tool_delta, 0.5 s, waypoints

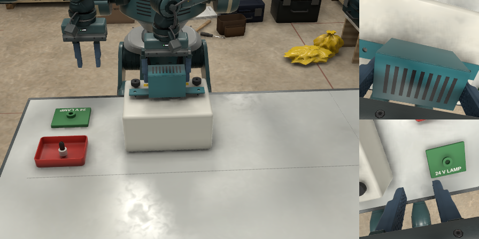R -248 583 1062, -1 100 0, -100 -1 -6, 38. L -34 605 1021, 0 100 -1, -100 0 -6, 100. Base. Camera 790, 0 59 81, 100 0 0

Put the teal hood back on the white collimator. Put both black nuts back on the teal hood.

R500500500501500500500 L500500513500500500494 B500500500
